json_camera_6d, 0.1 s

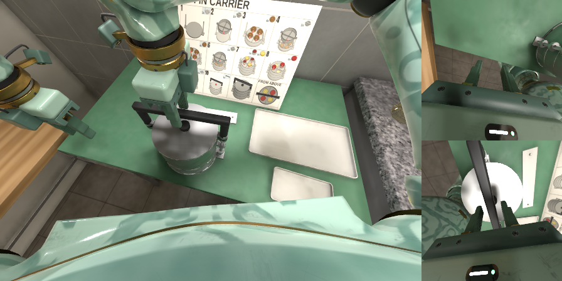R -67 -60 303, 0 46 89, 20 -87 45, 40. L -321 -22 343, 1 46 89, 98 17 -10, 42. Base. Camera 436, 0 -46 -89
{"right": {"position": [-0.067, -0.060, 0.303], "rotation": [-0.980, -0.177, 0.093, 0.200, -0.870, 0.451], "gripper": 0.040}, "left": {"position": [-0.321, -0.022, 0.343], "rotation": [0.196, -0.871, 0.450, 0.980, 0.171, -0.096], "gripper": 0.042}, "base": [0.000, 0.000, 0.000]}

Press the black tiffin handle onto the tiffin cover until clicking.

{"right": {"position": [-0.060, -0.074, 0.272], "rotation": [-0.980, -0.177, 0.092, 0.200, -0.870, 0.450], "gripper": 0.040}, "left": {"position": [-0.321, -0.022, 0.343], "rotation": [0.197, -0.871, 0.450, 0.980, 0.172, -0.096], "gripper": 0.042}, "base": [0.000, 0.000, 0.000]}
